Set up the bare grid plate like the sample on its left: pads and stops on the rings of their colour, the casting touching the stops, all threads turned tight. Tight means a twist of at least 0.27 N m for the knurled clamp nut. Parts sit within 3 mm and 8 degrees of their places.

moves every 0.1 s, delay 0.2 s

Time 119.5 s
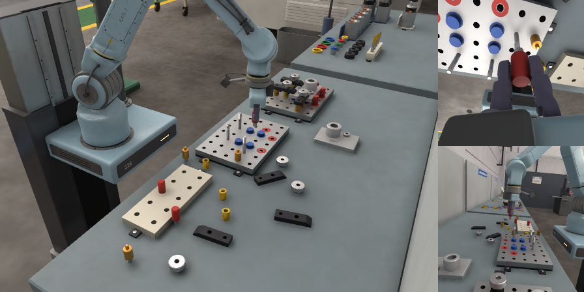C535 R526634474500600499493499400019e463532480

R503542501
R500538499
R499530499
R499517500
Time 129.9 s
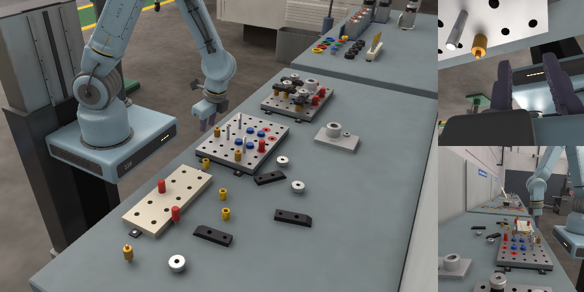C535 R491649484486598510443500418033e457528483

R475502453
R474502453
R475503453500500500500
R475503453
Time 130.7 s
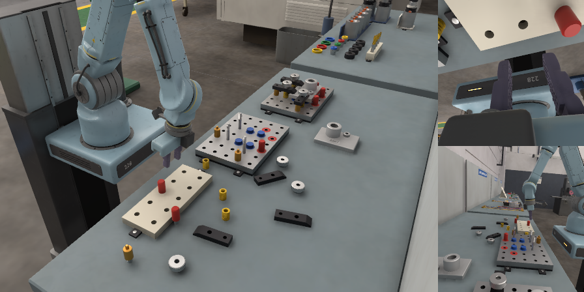C535 R469651443486599510444501417033e448528462

R496510492
R499503498
hold
hold
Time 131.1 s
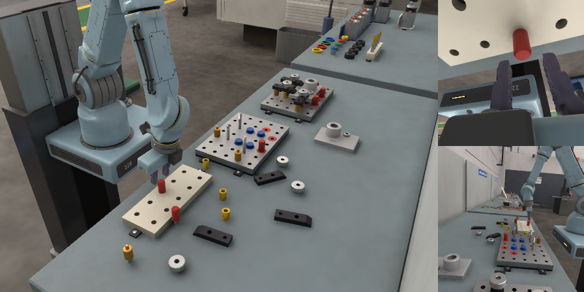C535 R464656433486598510444501417033e449531454

R501504500
R502509499
R502516498
R500519499
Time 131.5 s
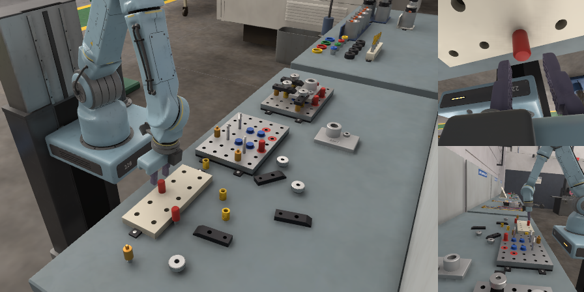C535 R464656433486599510444500417033e450531453

R499515499
R499508499
R499503499
hold
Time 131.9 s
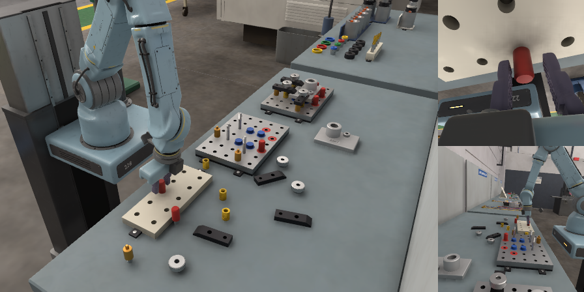C535 R464663432486598510444500417033e454536448

hold
R500500500500500500467
hold
hold
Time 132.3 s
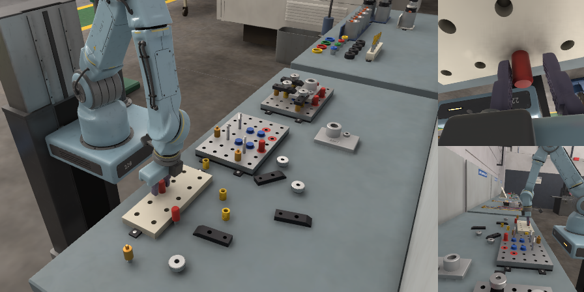C535 R464664432486599510444500417033e454536448

hold
hold
hold
R500498500
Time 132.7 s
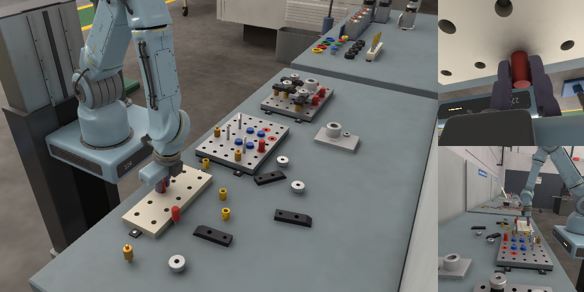C535 R464664432486599510444500417019e454536448

R500486500
R502472502
R512468509500503500500
R523471517500507500500
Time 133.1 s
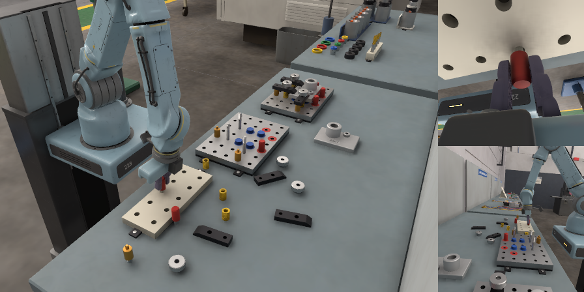C535 R464662432486599510444500417019e453535449

R533479525500509501500
R539486530500511500500
R543490532501512500500
R542490532501512500500
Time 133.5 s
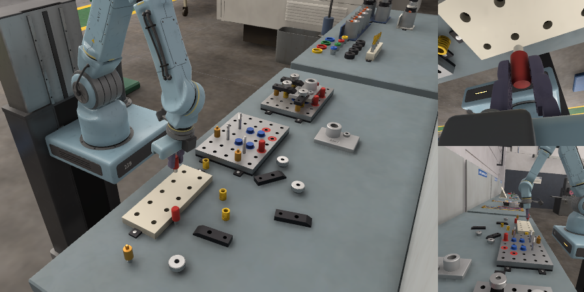C535 R475649441487599511435499424019e449528461

R542489532501511500500
R542489532500511499500
R542489531500512499500
R541490531501511500500
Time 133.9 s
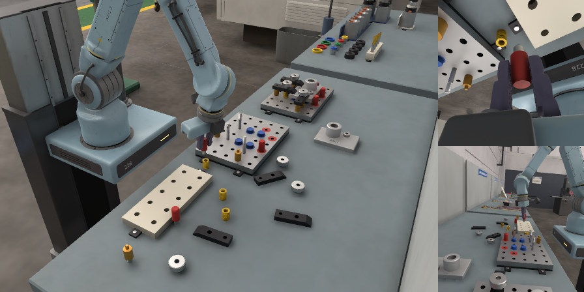C535 R493644455489598513422500437019e455529470

R541490531501511500500
R542490531500512500500
R542489531500512500500
R542489532500511500500
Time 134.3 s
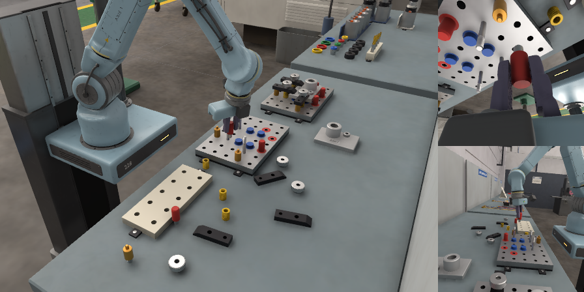C535 R509641467491598515414500450019e461530477

R541489531501511499500
R541490531501511499500
R542490530500512500500
R539494529500511500500
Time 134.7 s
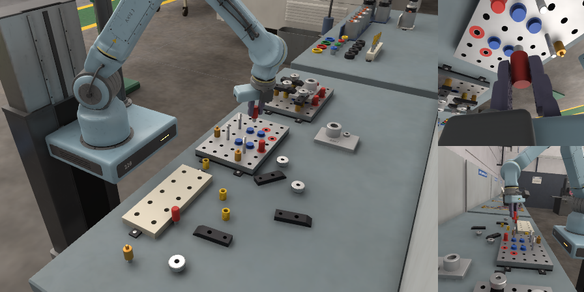C535 R530635483494598516405500468019e468534485

R526513520500507500500
R513532509500504499500
R505541503
R500542500
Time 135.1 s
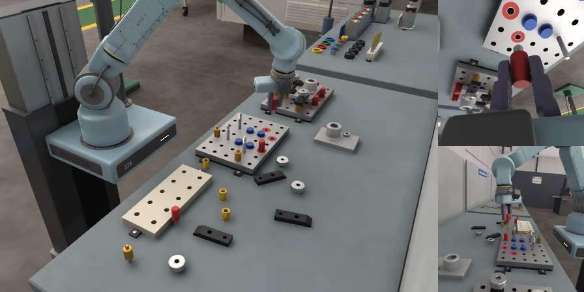C535 R544638494496599517402499481019e477541491

R499536499
R500528500
R500516500
R500507499
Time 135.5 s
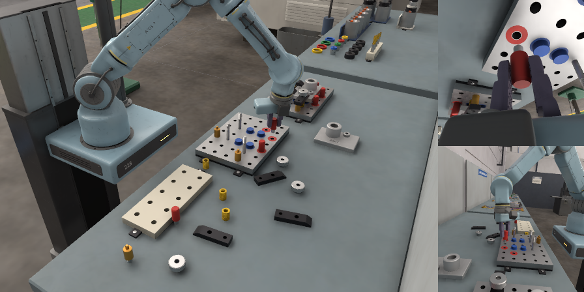C535 R544655494497599517402500482019e485549491

hold
hold
R500501501500500501500
R499503502
R500505502
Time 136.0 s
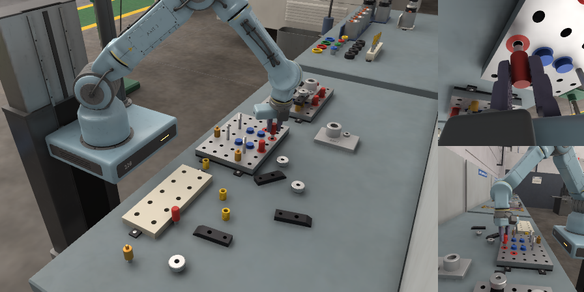C535 R544658494497599517402500482019e487551491

R500505501
R500506500
R499507500
R500509500
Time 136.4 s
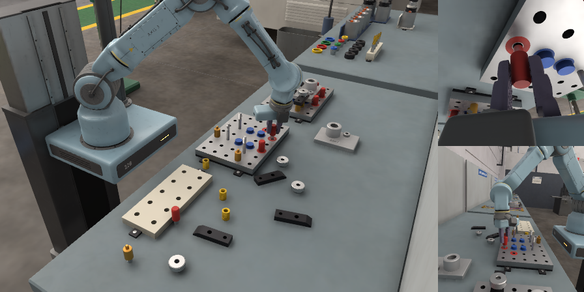C535 R544660495496599517402499482019e488552491

R500508500500500501500
hold
R499501500
hold
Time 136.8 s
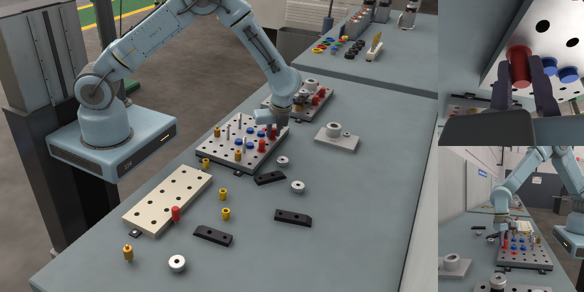C535 R544663495496599517402499482019e489554491

hold
R500501501500500500514
hold
hold
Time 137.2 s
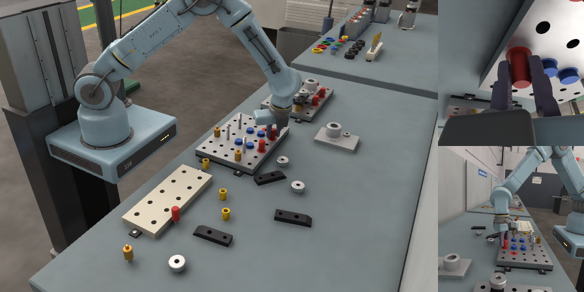C535 R544663495496599516402499482019e489554491

hold
hold
hold
R500493500
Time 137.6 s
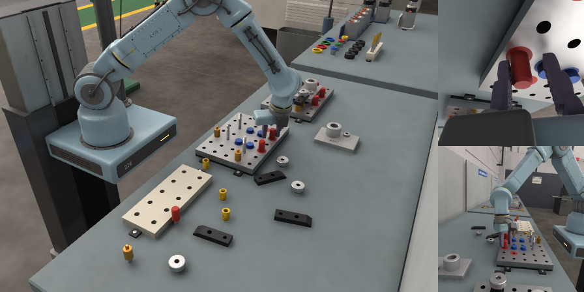C535 R544663495496599516402499482033e489554491

R500482500
R501469499
R500459499
R492462490
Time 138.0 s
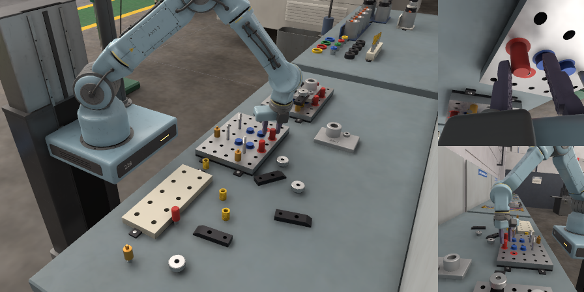C535 R544658495496599516402499482033e488552492

R481475475498500500500
R472489462498500500500
R468499458498500500500
R467504457498500500500
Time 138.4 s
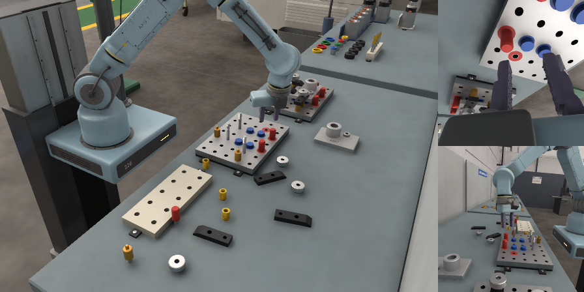C535 R539644487496599515402499482033e479543490

R467506457497500500500
R466505457497500499500
R466505457498500499500
R466505457498500500500
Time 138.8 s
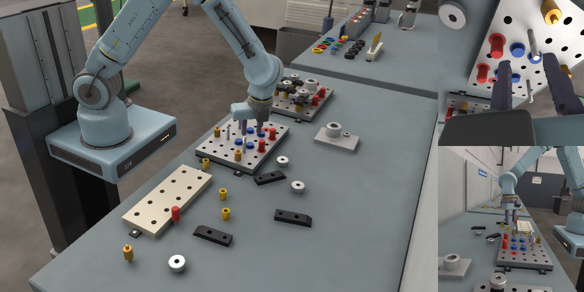C535 R525646468497599512402499482033e472538482

R467506456497500500500
R467505457497500500500
R467504457497500500500
R467505457497500500500
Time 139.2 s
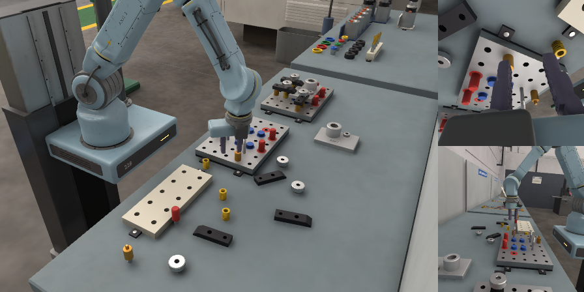C535 R512648451498600509402500482033e466535472

R466505456498500500500
R466505457498500500500
R466505457497500499500
R467505457497500499500
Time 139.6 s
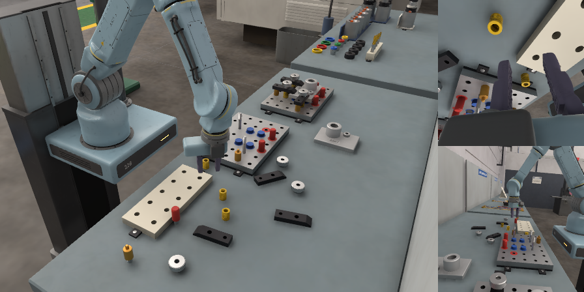C535 R496650430498600505402499481033e461534463

R467505457498500500500
R472509464498500500500
R481514476498500500500
R491514488
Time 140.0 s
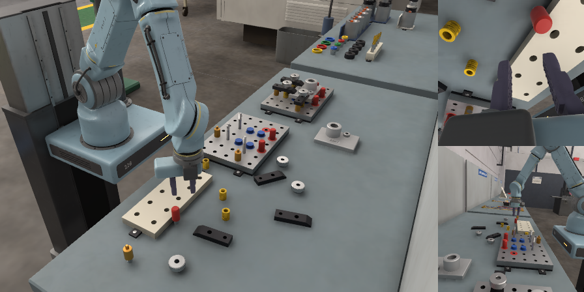C535 R481653411500600502402500481033e456535451

hold
hold
hold
hold
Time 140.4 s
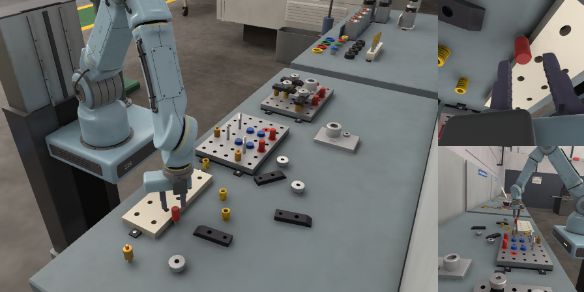C535 R478657406500600500402500481033e455538445

R500504500
R499510501499501500500
R499516500
R499519500
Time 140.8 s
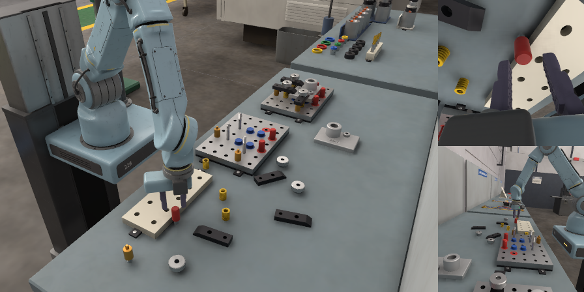C535 R478658406500600500402500481033e455538445

R498515500
R498508500
R499503500
hold
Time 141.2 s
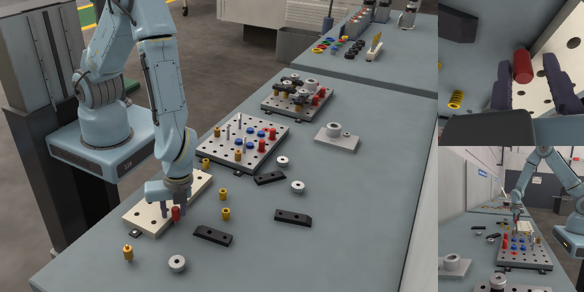C535 R477665406500600500402500482033e458542441

hold
hold
R500500500500500500467
hold
hold
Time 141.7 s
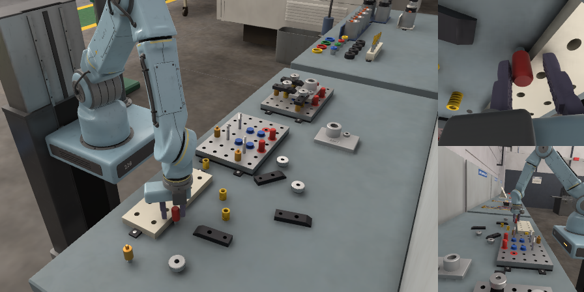C535 R477666406500600500402500482033e458543441

hold
hold
hold
R500491500
